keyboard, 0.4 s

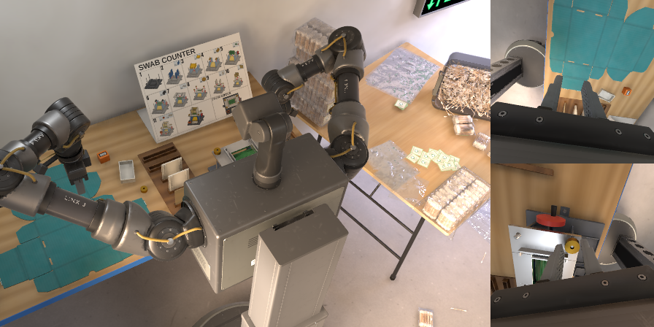R 163 1421 1246, 0 100 0, 80 0 -60, 28. L -393 1245 940, 0 100 0, -46 0 89, 32. Base. Camera 1557, 4 77 64, 100 -5 0

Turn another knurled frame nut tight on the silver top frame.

R> q48
